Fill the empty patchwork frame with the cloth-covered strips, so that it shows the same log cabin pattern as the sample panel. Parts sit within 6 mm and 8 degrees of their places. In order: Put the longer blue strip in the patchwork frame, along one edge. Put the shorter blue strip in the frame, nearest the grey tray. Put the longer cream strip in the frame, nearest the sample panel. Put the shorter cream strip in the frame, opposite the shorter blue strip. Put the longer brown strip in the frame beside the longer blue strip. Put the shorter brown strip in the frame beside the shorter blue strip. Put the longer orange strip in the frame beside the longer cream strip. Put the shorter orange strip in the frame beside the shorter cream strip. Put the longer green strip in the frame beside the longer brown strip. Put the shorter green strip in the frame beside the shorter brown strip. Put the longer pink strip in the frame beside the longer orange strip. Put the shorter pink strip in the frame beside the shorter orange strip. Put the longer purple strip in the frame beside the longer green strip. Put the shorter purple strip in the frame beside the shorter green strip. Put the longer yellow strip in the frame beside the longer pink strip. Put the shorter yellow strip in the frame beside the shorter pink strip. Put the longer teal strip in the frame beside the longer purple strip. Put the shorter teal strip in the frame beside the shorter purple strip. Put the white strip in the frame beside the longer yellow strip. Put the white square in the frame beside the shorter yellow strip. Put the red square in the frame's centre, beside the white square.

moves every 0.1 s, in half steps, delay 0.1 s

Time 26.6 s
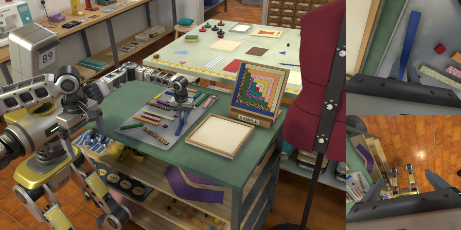C534 R423643427500600500444500417110e354602411 L491730572500600500405500530018e428671605

L500466498500498500500
L504452494500494500500
L509446488500490500500
L517444477500484500500
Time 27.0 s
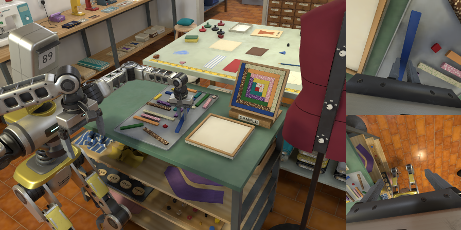C534 R423643427500600500444500417110e354602411 L491724571500600499404500528018e428671605

L521448469500476500500
L526466461500470500500
L530486457500466500500
L532496453500464500500
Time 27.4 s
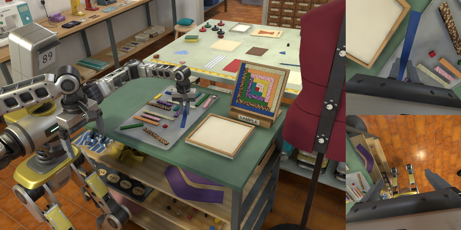C534 R423643427500600500444500417110e354602411 L496714565500600499401500512018e434667602

L532498453500464500500
L532498453500464500500
L532498453500464500500
L532498453500466500500
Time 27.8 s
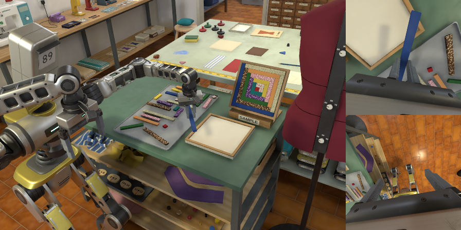C534 R423643427500600500444500417110e354602411 L503713555500600500401500485018e443662596

L530496453500466500500
L532496453500464500500e534478460
L532498453500464500500e532476457
L532496455500464498500e530478457
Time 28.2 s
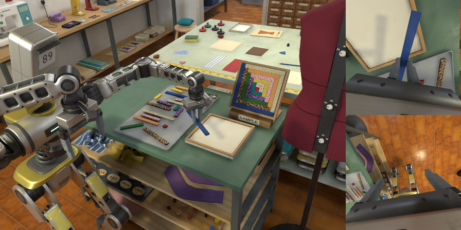C534 R423643427500600500444500417110e354602411 L509712545499600500408499460018e451658587

L530496455500464498500
L532496453500464500500
L532498453500466500500
L530498453500466500500
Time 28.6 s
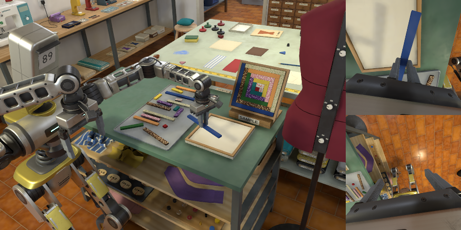C534 R423643427500600500444500417110e354602411 L516712535500600500422500437018e458654577

L530498455500466498500
L526498463498470500500
L519498473498478500500
L511498486500488500500
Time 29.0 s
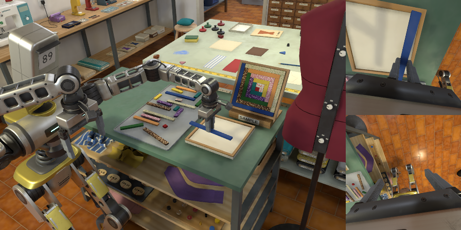C534 R423643427500600500444500417110e354602411 L522711526500600500440500420018e463653566

hold
L500500500
hold
hold
L495540488488500505500
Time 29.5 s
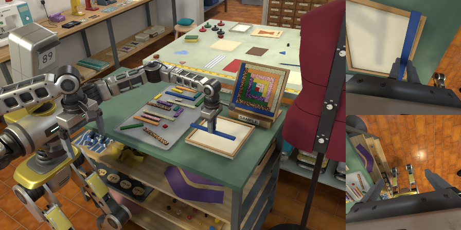C534 R423643427500600500444500417110e354602411 L524711524500600500444500417018e464653564

L491576476476500509500
L493574484480500505500e502528508
L496544494490500498500
L494518502
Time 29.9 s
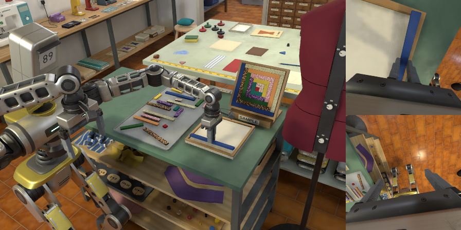C534 R423643427500600500444500417110e354602411 L523724521496599488444488418018e464658565

L494510506500500500500
L496508504502500504500
L498510500506500508500
L500508498
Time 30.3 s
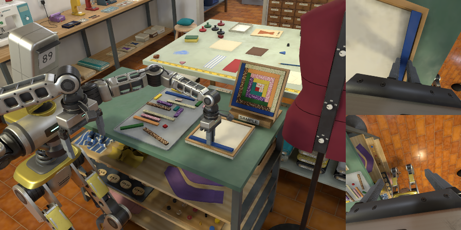C534 R423643427500600500444500417110e354602411 L522726522495599488444487418018e464659566

hold
hold
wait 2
L502500500500500500511
hold
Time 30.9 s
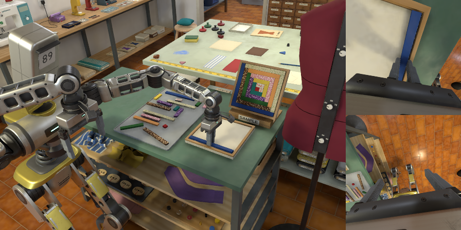C534 R423643427500600500444500417110e354602411 L522727522493599490445488418018e465659564

hold
hold
L496500496
L491500488
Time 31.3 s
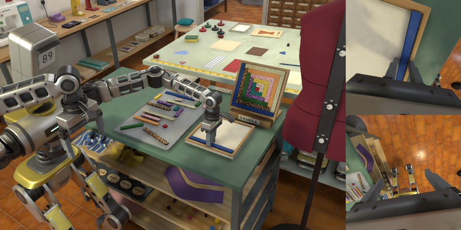C534 R423643427500600500444500417110e354602411 L522727522493599490445488418029e465659563

L491498486
hold
hold
hold
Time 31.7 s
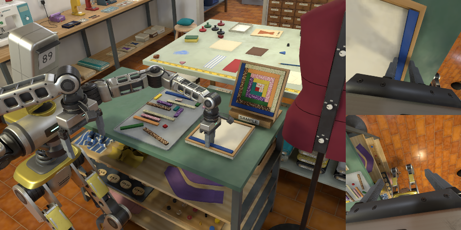C534 R423643427500600500444500417110e354602411 L521727520493599490445488418030e465659564

L502500502
L504496504502500500500
L506482506510500492500
L504466510519500487500
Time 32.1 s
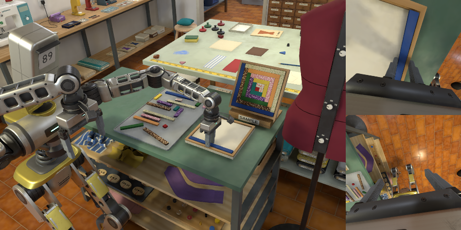C534 R423643427500600500444500417110e354602411 L521726520493599490445488418029e465659563

L497454518517500489500
L491448532
L484446553
L477452573
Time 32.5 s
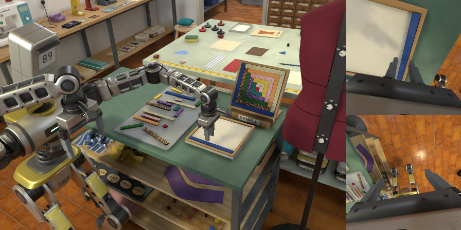C534 R423643427500600500444500417110e354602411 L520717524500600500444500417029e463655567

L470470591e459496574
L465488601
L463496604500498502500
L463496606
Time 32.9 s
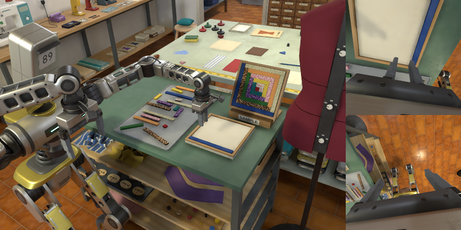C534 R423643427500600500444500417110e354603411 L514710542500600500444500417029e454655582

L463496606
L463498606
L465498607
L465496607
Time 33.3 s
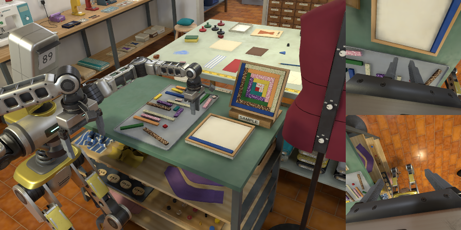C534 R423643427500600500444500417110e354603411 L506710564500600499445499416029e442662596

L463496606
L463498608
L463498608
L465496607
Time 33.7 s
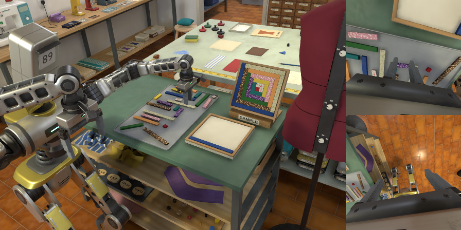C534 R423643427500600500444500417110e354603411 L498709587500600499445499417029e430670604

L465496605
L463498606502498500500e461500516
L463498606e463484516
L463496606e471484513
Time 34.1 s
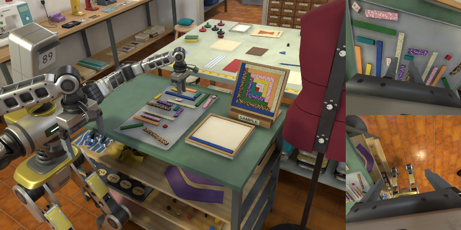C534 R423643427500600500444500417110e354602411 L491708610500600499445499416029e421673608

L465496605e480484509
L467498603e488484505
L472498587
L479498565
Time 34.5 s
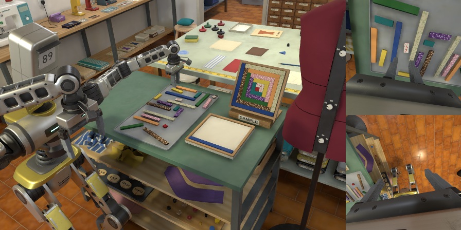C534 R423643427500600500444500417110e354602411 L483707632500600500446499416029e417669610

L488500534
L497500512
hold
hold
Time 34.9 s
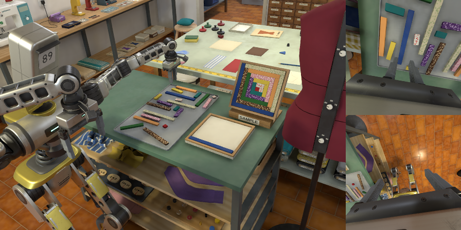C534 R423643427500600500444500417110e354602411 L479707641500600500446500416029e417668610

hold
L516532493
L531562485
L539576482
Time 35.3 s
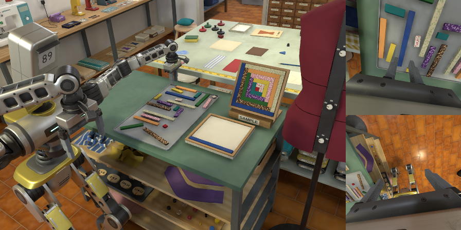C534 R423643427500600500444500417110e354602411 L482712640500600500446500416029e417669610

L537574484
L522566491
L508554496
L500534500
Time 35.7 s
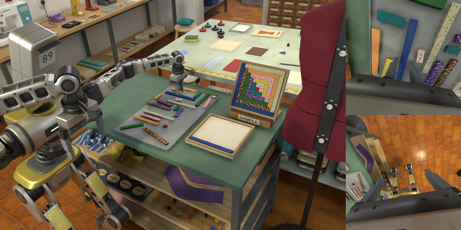C534 R423643427500600500444500417110e354602411 L488727638499600500446500416029e422670608

L500514500
L500504500
hold
hold
L500500500500500500471
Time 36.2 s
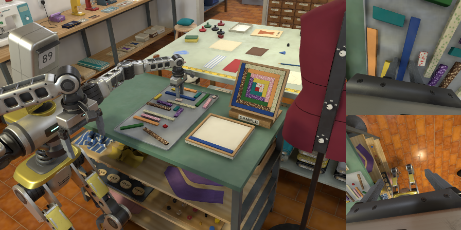C534 R423643427500600500444500417110e354602411 L488730638500600500446500416029e422670608

hold
hold
hold
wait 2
L500482500
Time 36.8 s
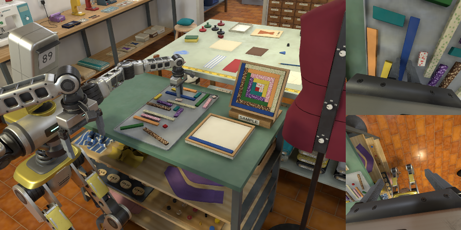C534 R423643427500600500444500417110e354602411 L488730638500600500446500416018e422670608

L500466498500498500500
L502452490500494500500
L507446480500490500500
L514444465500482500500
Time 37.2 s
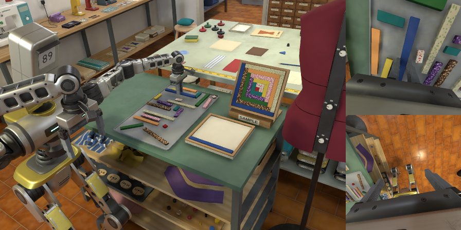C534 R423643427500600500444500417110e354602411 L488724637500600500447500415018e422669608

L518448451500474500500
L523468437500466502500
L527488429498462502500e516502493
L529498427498460500500e514504493
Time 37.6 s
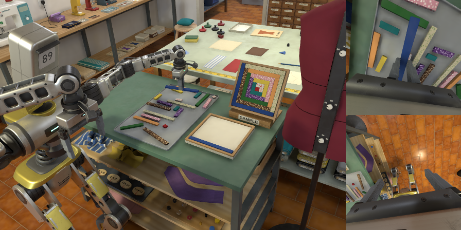C534 R423643427500600500444500417110e354602411 L492714627500600500464500407018e423668608

L529498427500460500500e518500491
L527496425500462500500e520494491
L527498425500462500500e523492489
L527498427498460500500e527492487
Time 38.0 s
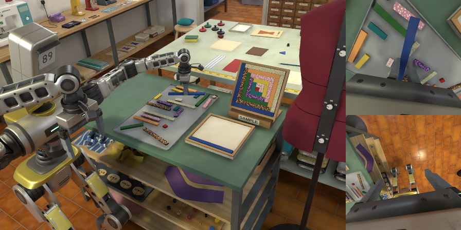C534 R423643427500600500444500417110e354602411 L498713612500600500492500400018e427668606

L529498427498460500500e529492483
L529498427500460500500
L529496425500460500500
L527496425500460500500
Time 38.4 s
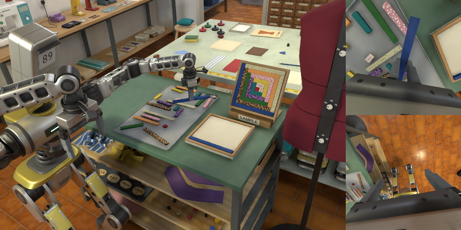C534 R423643427500600500444500417110e354602411 L504713596500600500521500402018e433666603

L527498427500460500500
L527498427500460500500
L527498427498460500500
L529496427498460498500
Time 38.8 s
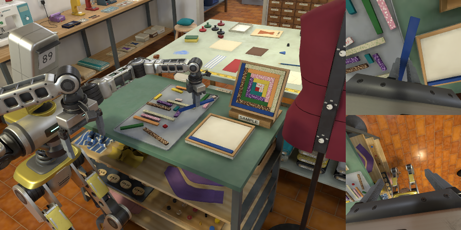C534 R423643427500600500444500417110e354602411 L510712580499600501548501413018e441663597

L529496427500460498500
L527498425500462500500
L527498427500462500500
L523498441500468500500
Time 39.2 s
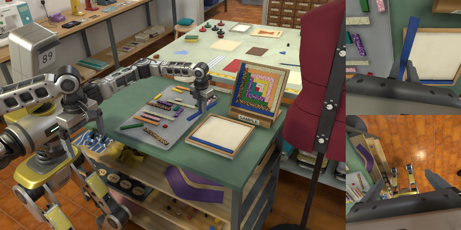C534 R423643427500600500444500417110e354602411 L516712564500600500571500430018e449661590

L518498457500476500500e523488469
L509498476500486500500
hold
L500500500
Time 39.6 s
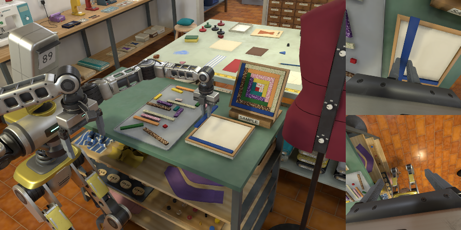C534 R423643427500600500444500417110e354602411 L520711555499600500583501445018e454659583

hold
hold
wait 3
L498500502
hold
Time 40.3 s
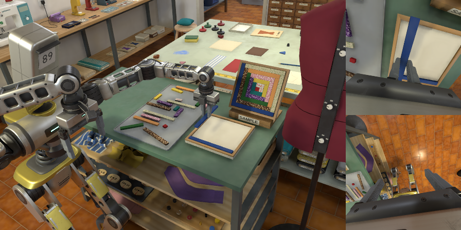C534 R423643427500600500444500417110e354602411 L520711555499600500583501445018e454659583

hold
hold
L489538512510500508500
L479574521517500517500
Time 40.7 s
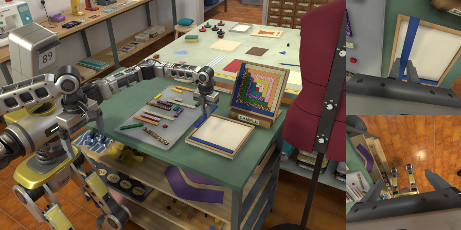C534 R423643427500600500444500417110e354602411 L520712555499600501583501445018e454659583

L483574515515500513500
L494546504510500502500
L496522496
L494510494
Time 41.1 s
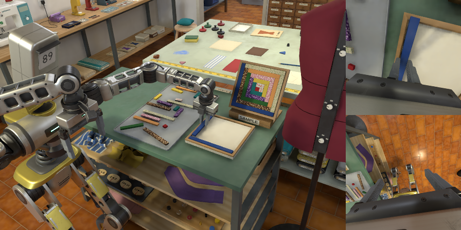C534 R423643427500600500444500417110e354602411 L517725558492599511583513445018e456662581

L496508496496500502500
L500508498492500506500
L502506500492500504500
L502502502496500502500
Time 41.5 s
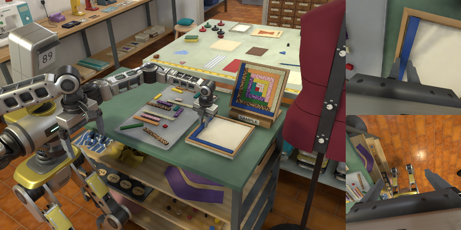C534 R423643427500600500444500417110e354602411 L516727557490599507583512445018e456663581

hold
hold
hold
L500500500502500500511
hold
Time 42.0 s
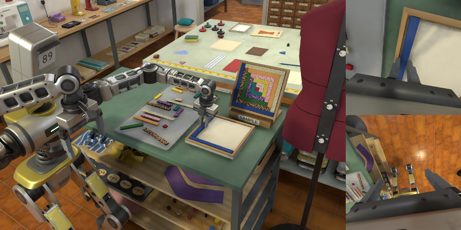C534 R423643427500600500444500417110e354602411 L517727557490599506583512445018e456663581

L500500500500500500500
hold
L496500504
L488500507
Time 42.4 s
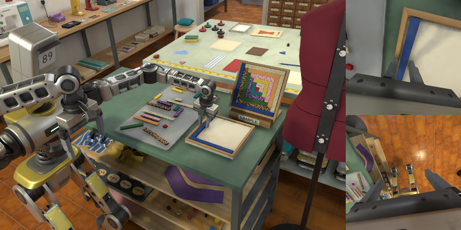C534 R423643427500600500444500417110e354602411 L516727557490599507583512445029e456663581

L488498509
L492498506
hold
L498502500
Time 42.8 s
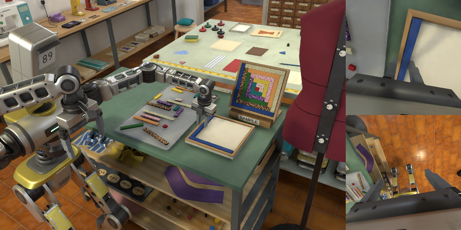C534 R423643427500600500444500417110e354602411 L515726558490599506583512445030e455663583

hold
L500500500
L504498498
L506490496496500494500
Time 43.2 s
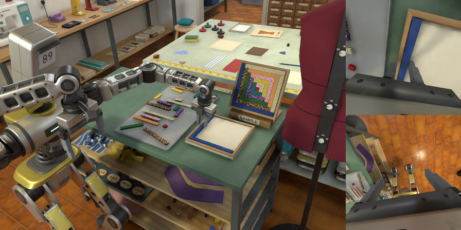C534 R423643427500600500444500417110e354602411 L515726558490599507583512445030e455663583

L506476494489500483500
L500460500487502481500
L492448506492508490500
L481444511498516498500
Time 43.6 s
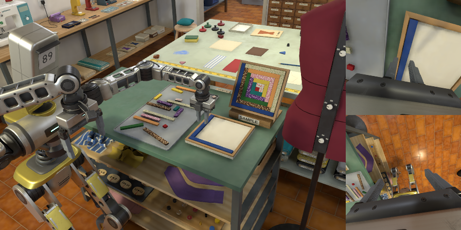C534 R423643427500600500444500417110e354602411 L515720558500600500582500443029e451662588

L467448517500522500500
L455460526500530500500
L448478532500536500500
L444494533500538502500
